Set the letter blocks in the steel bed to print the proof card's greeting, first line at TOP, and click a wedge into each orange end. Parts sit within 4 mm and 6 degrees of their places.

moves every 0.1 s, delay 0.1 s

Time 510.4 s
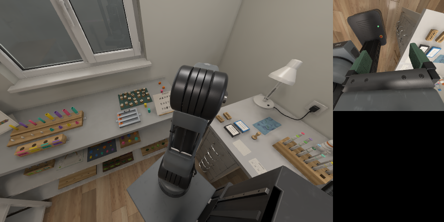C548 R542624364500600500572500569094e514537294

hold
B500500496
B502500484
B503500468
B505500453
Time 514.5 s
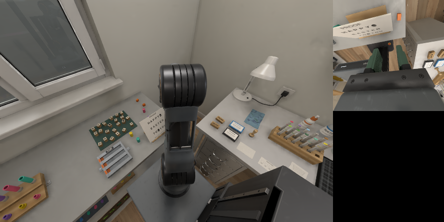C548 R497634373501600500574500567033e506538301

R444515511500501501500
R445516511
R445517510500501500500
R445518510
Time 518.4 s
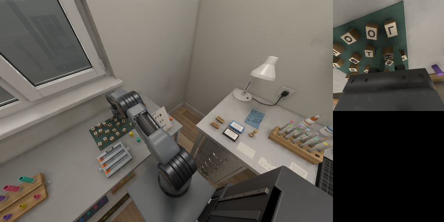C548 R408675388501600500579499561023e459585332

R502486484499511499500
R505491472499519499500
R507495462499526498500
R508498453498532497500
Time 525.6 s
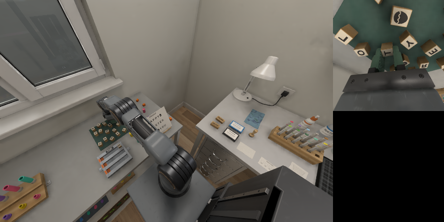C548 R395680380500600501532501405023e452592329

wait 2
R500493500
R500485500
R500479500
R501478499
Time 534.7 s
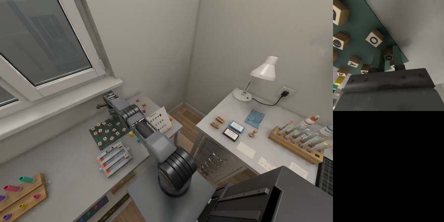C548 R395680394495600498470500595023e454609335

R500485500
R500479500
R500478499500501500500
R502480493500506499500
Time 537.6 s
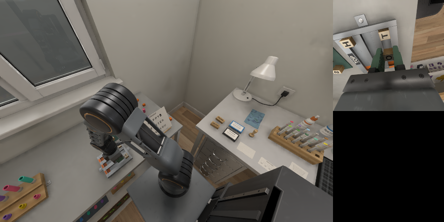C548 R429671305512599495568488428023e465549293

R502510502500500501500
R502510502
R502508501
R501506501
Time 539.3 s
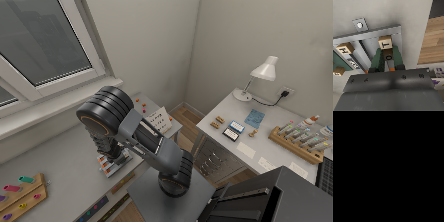C548 R430679306503600504569501428023e462551293

hold
hold
hold
hold
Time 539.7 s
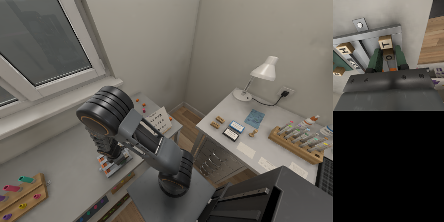C548 R429679306503600504569501428030e462551293

hold
hold
R500493500
R500486501
R497484507500499500500
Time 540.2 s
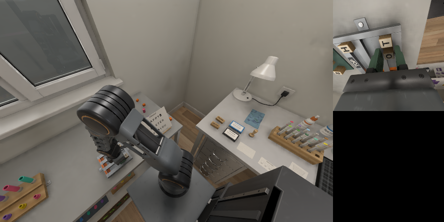C548 R430677306503600504569501428030e463551293

R493486514499498500500
R488489524499497500500
R484493533499495501500
R480498541499494501500
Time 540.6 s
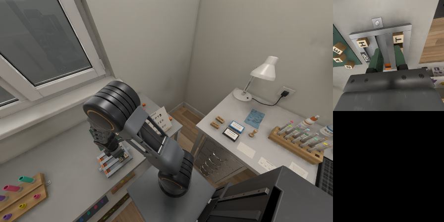C548 R425671315503600503572500430030e466549295

R477502546499494501500
R476505548499494501500
R477506547499494501500
R480507541500494501500
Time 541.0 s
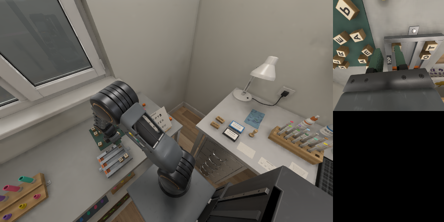C548 R415672335501600501578500437030e462555305

R484507533500495501500
R489506523500497501500
R493504514
R497501506500499500500
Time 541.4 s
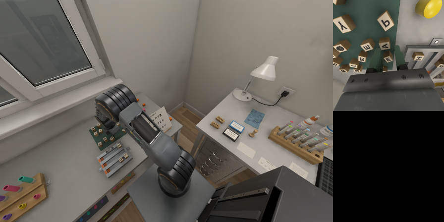C548 R409675348500600500582500442030e458564313

R499500501
hold
hold
R500505499
R500509499501501501500
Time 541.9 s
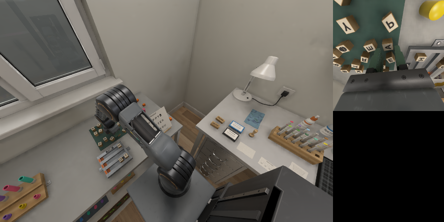C548 R409675349500600500582500443030e457565314

R500511499
R501510500500500500489
R500507500
R500503500
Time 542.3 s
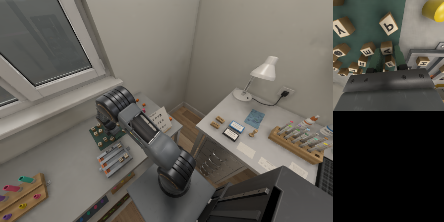C548 R409680348500600501582501443030e456567315

R500501500
hold
hold
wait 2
R500494500
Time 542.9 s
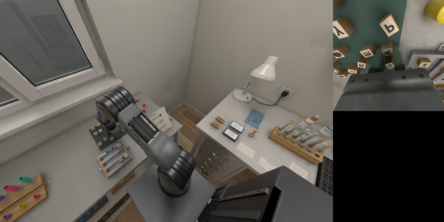C548 R409680348500600501582501443023e456567315

R500486500
R500479500
R500477499
R501482492499502499500
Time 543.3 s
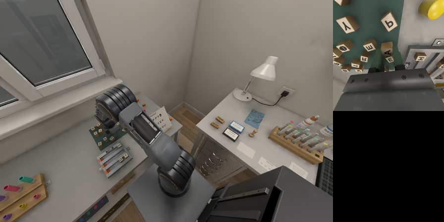C548 R409674348499600501582501443023e458564314

R503488482498504498500
R505495469497506497500
R507500459496509496500
R507504456496510495500
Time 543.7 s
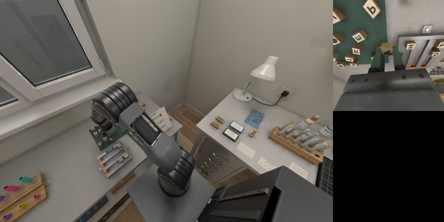C548 R410669338503600497577496436023e460559309

R506506460497508496500
R505505471497506497500
R503503482498504498500
R501502492
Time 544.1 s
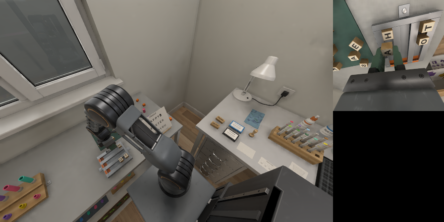C548 R413671323508599492569489428023e459557303

hold
hold
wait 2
R501505501499500500500
R502510502
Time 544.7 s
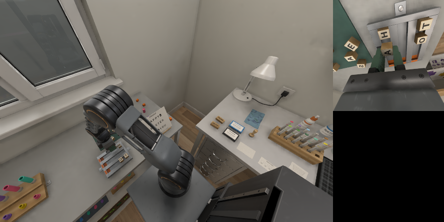C548 R413672321508599492568489428023e459557302

R502510502
R501508501
R500505501
R499503501
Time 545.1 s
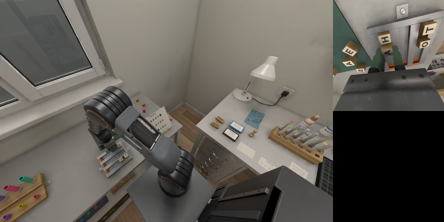C548 R414676322508599491568488428023e457559303

R499502501500500501500
R499502501501500502500
R501504501503500503500
R501505500505500504500
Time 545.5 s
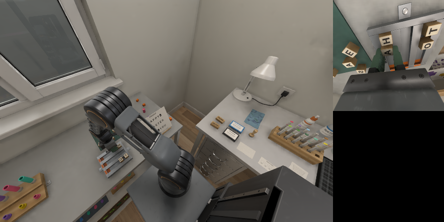C548 R413677322507599492568489428023e456560304

R501504500505500504500
R501503500505500504500
R501502500503500503500
hold
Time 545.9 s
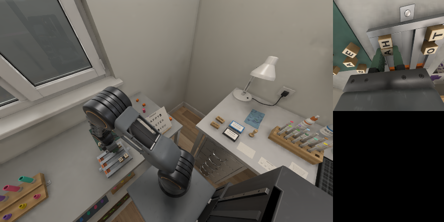C548 R414679322501600499569499427023e457558302

hold
R500500500500500500510
R500500500500500500507
hold
hold
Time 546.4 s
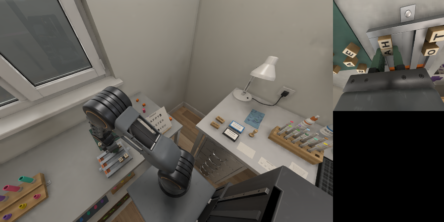C548 R414679322500600500569500428023e457558302

hold
hold
hold
hold
R500493500
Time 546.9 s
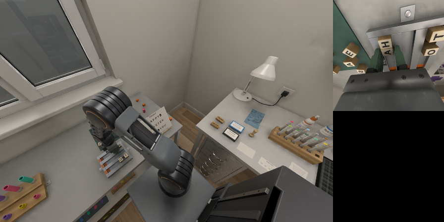C548 R414679322500600500569500428030e457558302

R500486500
R500484499
R500486501
R497489507500498500500
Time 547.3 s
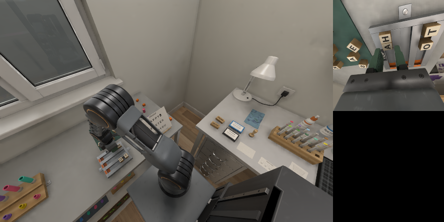C548 R414674322500600500569500428030e460556301

R492493514500497500500
R486497525500495500500
R480500535500493500500
R475501544500492500500
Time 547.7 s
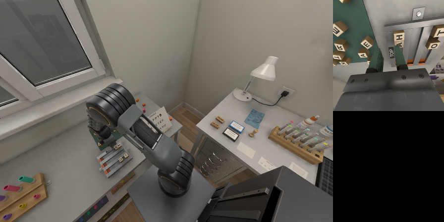C548 R409671331500600500573500432030e460556303

R473502549500490500500
R472504551500490500500
R472506550501490500500
R476508543501491500500
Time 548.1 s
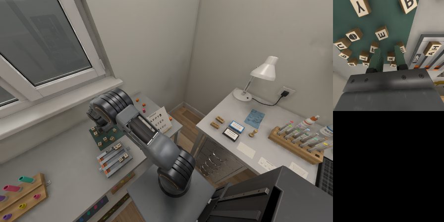C548 R397672352500600499582500443030e454568314

R481508534501493500500
R486505524501496500500
R491503514500498500500
R496502506
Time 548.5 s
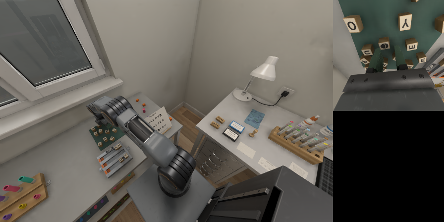C548 R389675365501600500587499451030e449583321

R499501502
hold
hold
R500504500501499501500
R500509500
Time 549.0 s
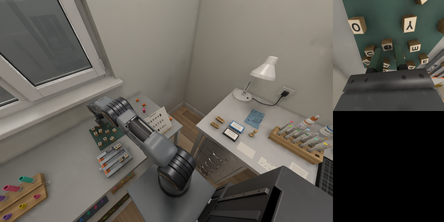C548 R389676367501600500587499451030e449586322

R500511500
R500509500500500500489
R500506500
R500504500
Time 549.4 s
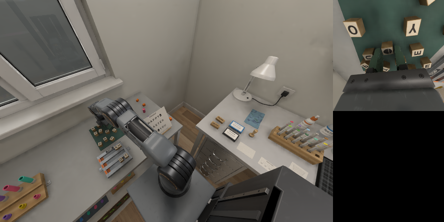C548 R389680367500600501588500452030e448587323

hold
hold
hold
hold
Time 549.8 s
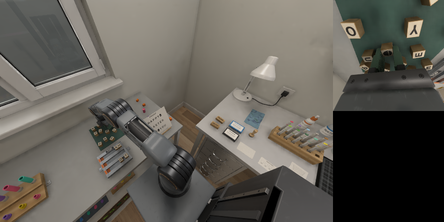C548 R389681367500600501588500452023e448588323

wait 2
R500492500
R500485500
R500480500
R501478499
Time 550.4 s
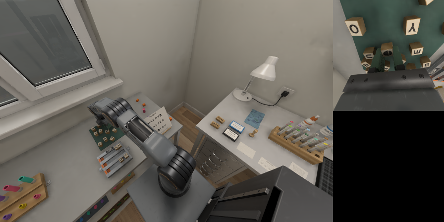C548 R389677367500600501588500452023e449586322

R504481493500501500500
R507486486499502500500
R512491475499503499500
R517495465499504498500
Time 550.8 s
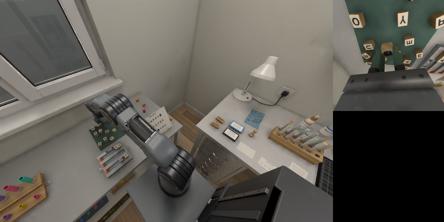C548 R390669363500600500587500451023e451578320

R521497456498506498500
R524499451498507498500
R525500449498506498500
R525500449498506497500
